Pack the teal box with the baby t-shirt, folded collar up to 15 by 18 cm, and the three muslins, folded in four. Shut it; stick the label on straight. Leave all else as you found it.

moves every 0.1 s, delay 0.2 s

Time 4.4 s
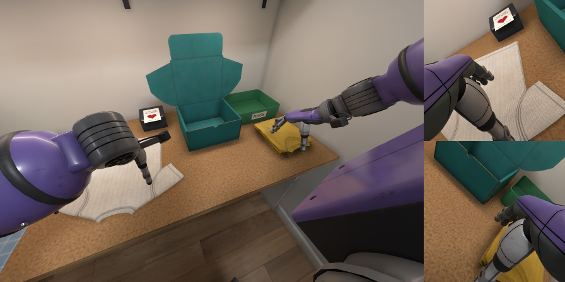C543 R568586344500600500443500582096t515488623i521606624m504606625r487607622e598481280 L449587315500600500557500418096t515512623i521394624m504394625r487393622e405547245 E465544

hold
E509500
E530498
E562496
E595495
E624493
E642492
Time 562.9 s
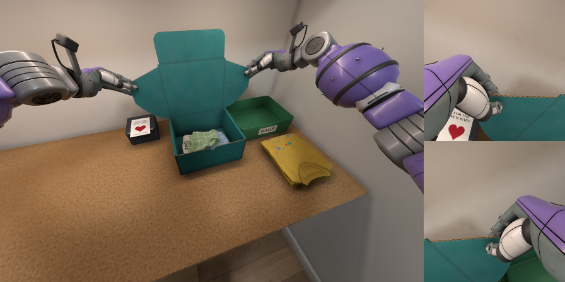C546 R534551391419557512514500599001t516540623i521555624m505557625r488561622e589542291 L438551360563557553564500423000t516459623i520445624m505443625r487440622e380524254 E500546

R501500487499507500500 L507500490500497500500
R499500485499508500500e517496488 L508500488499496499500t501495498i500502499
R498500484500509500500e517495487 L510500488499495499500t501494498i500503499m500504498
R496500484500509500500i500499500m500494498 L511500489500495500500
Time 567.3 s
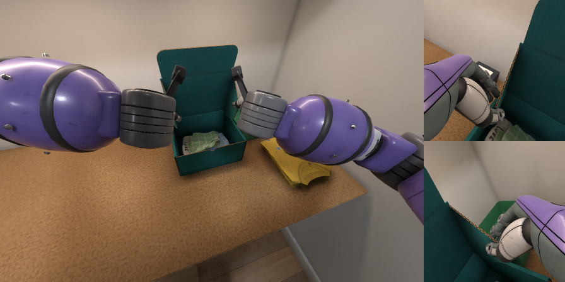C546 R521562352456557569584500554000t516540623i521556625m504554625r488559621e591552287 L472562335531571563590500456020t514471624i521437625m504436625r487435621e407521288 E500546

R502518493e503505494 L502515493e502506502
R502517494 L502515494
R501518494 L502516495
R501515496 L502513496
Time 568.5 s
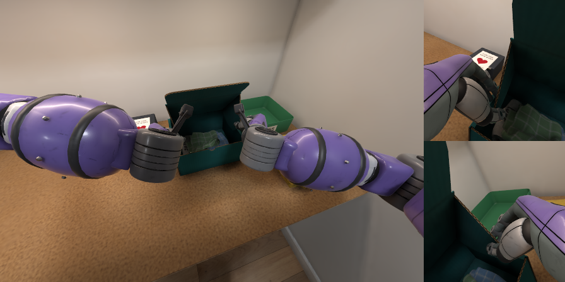C546 R523576346456557569584500554000t515540623i521556625m504554625r488559621e594560281 L474577329532574559588500452021t515471625i521435625m504435625r487435621e409529289 E500546

L501497496497501502500
R499501501 L501493492493503504500
L500489489490505506500
L497487488488507507500t500503500i500499500m500498501r500498500
L493485489489510508500i500498500r500497500
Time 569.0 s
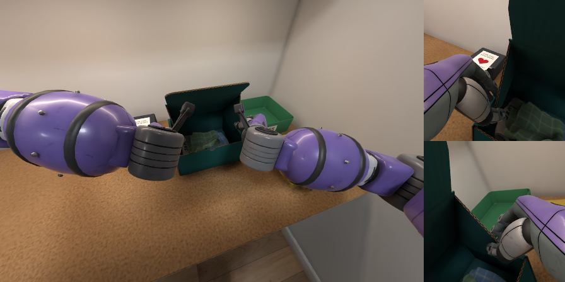C546 R523576346456557569584500554000t515540623i521556625m504554625r488559621e594560281 L474575327531578555587500451021t515471625i521435626m504435625r487435621e409527289 E500546

L490483490491512507500m500498500r500498500
L487481490492513507500t500504499i500496499m500496499r500496500
L486480491492513506500t500501500i500499500m500498500r500499500
L486477493493515506500t500505500i500495500m500495500r500495500
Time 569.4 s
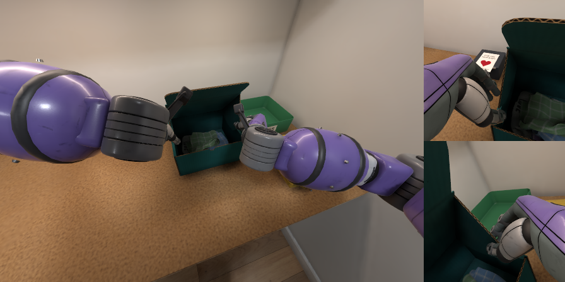C546 R523576346456557569584500554000t515541623i521556625m504554625r488559621e594560281 L471569322528588538580501440026t515474625i521433626m504433626r487432621e404521285 E500546

L486475496495515506500t500503500i500497500m500497500r500497500
Ri500494497 L486472498496515506500t500506500i500494500m500494500r500494500
L486470501496516505500t500502500i500499500m500499500r500499500e480489473
L486470503496516504500t500506500i500494500m500494500r500494500
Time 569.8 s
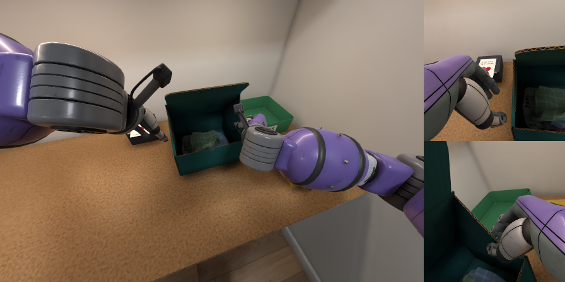C546 R523576346456557569584500554000t515541623i521556625m504554625r488559621e594560281 L465560318526593524566501425034t515478624i521428625m504428625r487428622e395516276 E500546

Rt500506498m499500500 L487469505497516505500t500502500i500498500m500498500r500498500
L491471507497515506500t500507500i500493500m500493500r500493500
L496474510496515506500t500502500i500499500m500499500r500498500
L502476514495514507500t500507500i500494500m500494500r500494500
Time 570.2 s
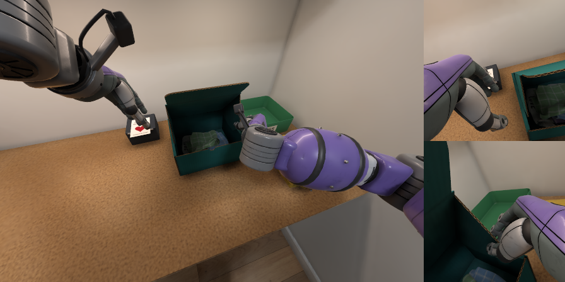C546 R523577346456557569584500554000t515541623i521557624m504554625r488559621e594560281 L460548319524596513547500412044t515483624i521423625m504423625r487423622e389512266 E500546

L507475517494514508500t500502500i500498500m500498500r500498500
Rt500504498i500495498 L513477520494514509500t500507500i500493500m500493500r500493500
Rt500503499i500496499 L517478523494514508500t500502500i500498500m500498500r500498500e525481521
Rm501500500 L520483523495514508500t500507500i500494500m500494500r500494500
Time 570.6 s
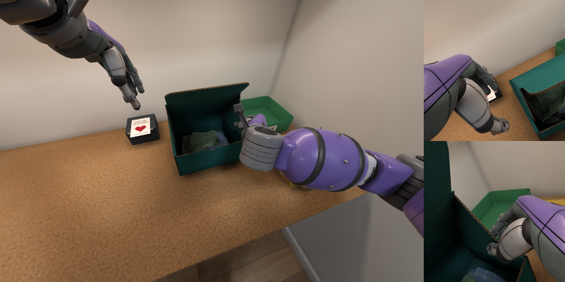C546 R523576346456557569584500554000t515541623i521557624m503555625r488559621e594560281 L460537324516599502527497404055t515488625i521418625m504418625r487418622e392508268 E500546

L522488522495513508500t500502500i500498500m500498500r500498500
L523496520496510506500t500505500i500495500m500495500r500495500
L525503520496508503500
L528510520497506501500
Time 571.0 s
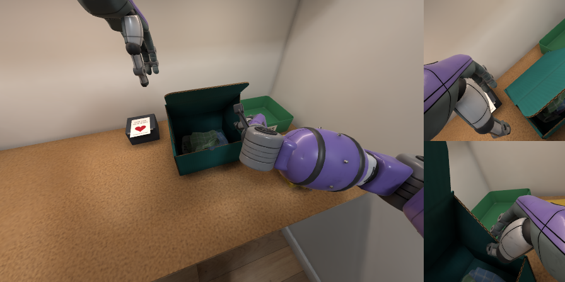C546 R523576346456557569584500554001t516540623i521557625m504555625r488559621e594560281 L467529332503600491508491401065t515494625i521413626m504413625r487412622e403501278 E500546

Rt500505499i500495498 L530514520497505500500
L526514516498504499500
L518512511e515501509
Rt500505498m500499500 L509506506500501500500
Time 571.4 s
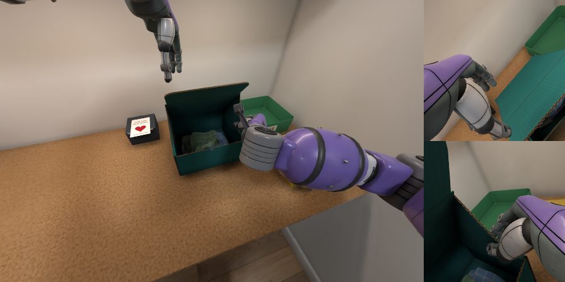C546 R523576346456557569584500554001t516540623i521557625m504555625r488559621e594560281 L479532341499599485499485401071t515496625i521410626m504410625r487409622e415501287 E500546

Rt500506498i499494498
Rt499503499i499496499
hold
Ri500495499
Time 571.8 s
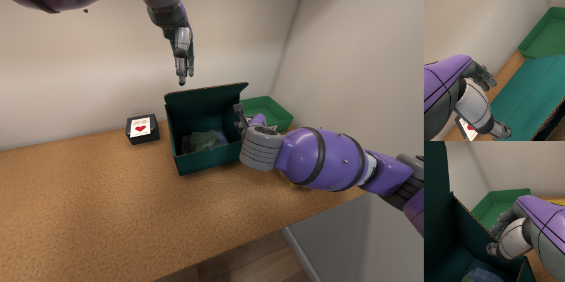C546 R523576346456557569584500554000t516541623i521557625m504555625r488559621e594560281 L484535344499599484496484401071t515496625i521410626m504410625r487409622e420501289 E500546

Rt500505498i500494498
Rt500507497 L500502499
L501506497
Rt500506498 L501509495
Rt500504499 L502510493
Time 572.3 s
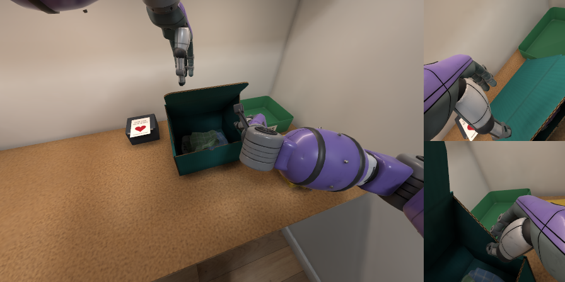C546 R523576346456557569584500554000t516541623i521557625m504555625r488559621e594560281 L484536344499599484496484401071t515496625i521410626m504410625r487409622e419501289 E500546

Rt500505499m500498500 L502508493
Rt500507498i500494498 L502505494501500500500
Rt500506498 L502505495502500500500
Rt500504498i500495498m500499499 L502506494503500500500t501501500
